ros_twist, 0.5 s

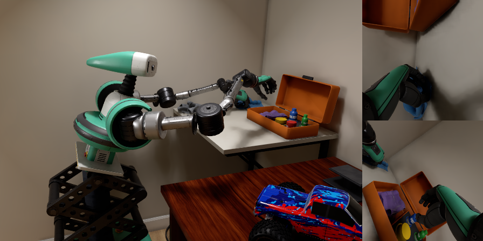R 786 -104 174, 62 -1 -79, 69 50 53, 26, tips 15 26 124, 21 67 125, 4 67 126, -12 68 121, -28 69 109. L 873 255 16, 37 53 -76, -86 50 -7, 26, tips 15 -27 125, 21 -68 125, 4 -67 125, -13 -68 122, -28 -70 109. Base. Camera -102 -1298 498, 33 89 -31, 94 -35 1

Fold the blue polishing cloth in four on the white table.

right_twist: {linear: {x: 0.000, y: -0.001, z: 0.000}, angular: {x: 0.00, y: 0.00, z: 0.00}}
right_gripper: {position: 0.026}
right_thumb: {thumb_x: 0.000, thumb_y: 0.000, thumb_z: 0.000}
right_index: {index_x: 0.000, index_y: 0.000, index_z: 0.000}
right_middle: {middle_x: 0.000, middle_y: 0.000, middle_z: 0.000}
right_ring: {ring_x: 0.000, ring_y: 0.000, ring_z: 0.000}
right_little: {little_x: 0.000, little_y: 0.000, little_z: 0.000}
left_twist: {linear: {x: 0.001, y: 0.001, z: -0.007}, angular: {x: 0.00, y: 0.00, z: 0.00}}
left_gripper: {position: 0.019}
left_thumb: {thumb_x: -0.001, thumb_y: -0.013, thumb_z: 0.000}
left_index: {index_x: -0.001, index_y: 0.009, index_z: -0.001}
left_middle: {middle_x: 0.000, middle_y: 0.010, middle_z: 0.000}
left_ring: {ring_x: 0.000, ring_y: 0.010, ring_z: 0.000}
left_little: {little_x: 0.000, little_y: 0.011, little_z: 0.000}
cmd_vel: {linear: {x: 0.000, y: 0.000}, angular: {z: 0.000}}
